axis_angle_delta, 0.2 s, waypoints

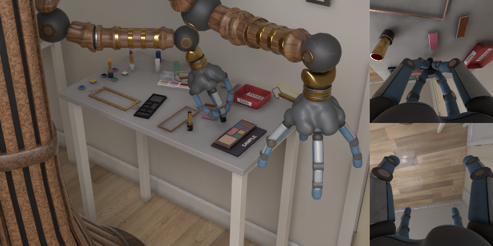R 495 -580 236, 3 0 -100, 88 -48 2, 195, tips 0 -110 179, 109 0 179, 0 109 179, -109 0 179. L 571 -21 54, 35 -19 -92, 22 97 -12, 14, tips 0 15 177, 18 0 178, 0 -18 178, -16 1 177. Camera -215 -1402 1017, 36 76 -54, 90 -44 -2

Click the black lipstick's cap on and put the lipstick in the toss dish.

right position: 0.0 0.0 0.0
left position: -2.0 0.5 2.8; rotation: -0.39 0.23 0.89 4.5; gripper: 0.0; thumb: 0.0 -1.9 -1.2; index: -3.1 0.1 -2.1; middle: 0.0 3.2 -2.1; ring: 2.9 -0.1 -1.9
